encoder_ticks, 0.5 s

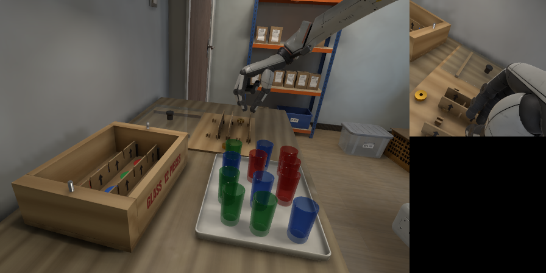R joints 70 32 86 33 64 -100, 430 -541 118, 12 13 -98, 97 -22 9, 8, tips 21 52 177, 34 81 178, 9 81 178, -14 57 94, -30 55 85. Torso joints 475. Base. Camera 626 284 376, -5 -91 -42, -100 3 6
2845,2416,3030,2426,2778,909,8,21,52,177,34,81,178,9,81,178,-14,57,94,-30,55,85,475,0,0,2048

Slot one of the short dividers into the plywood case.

2866,2447,3019,2429,2780,879,8,21,52,177,34,81,178,9,81,178,-14,58,93,-30,56,84,475,0,0,2048
